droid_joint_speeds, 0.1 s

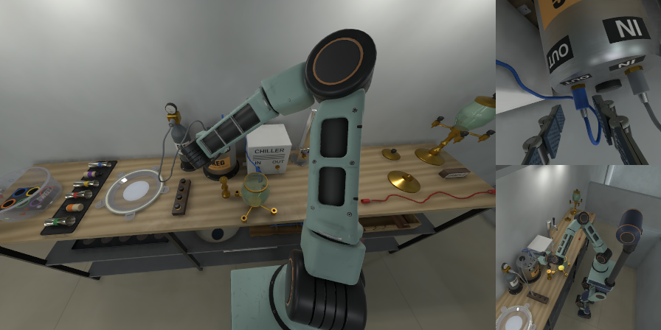R joints 17 41 66 125 61 -77 128, 588 180 258, 88 -19 -43, 21 98 0, 45. Torso joints 399. Base. Head -5 47. Camera 0 128 685, 68 -6 -73, -9 -100 0

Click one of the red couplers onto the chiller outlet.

[0.55, -0.33, 0.19, 0.36, -0.26, 0.62, -0.38, 0.68, 0.000, 0.000, 0.000, 0.00, 0.00, 0.00]
